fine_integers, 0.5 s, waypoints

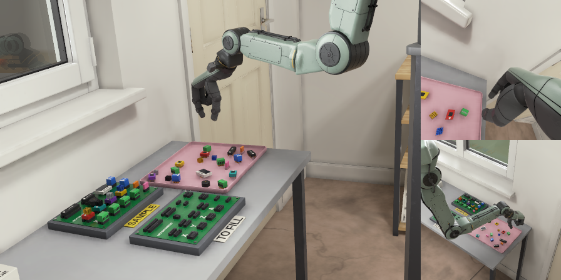R 644 54 118, 3 0 -100, 100 7 3, 17, tips 19 31 148, 20 81 150, 8 52 90, -13 49 79. Camera -623 1045 576, 75 -58 -32, -64 -77 -9
64418,5378,11847,21292,22879,306,1725,1947,3053,14837,2010,8129,14962,800,5248,8990,-1347,4881,7946

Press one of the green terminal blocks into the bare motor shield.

63414,7836,7216,21082,22998,407,1752,1961,3018,14841,1934,8177,15004,794,5236,8990,-1345,4882,7959
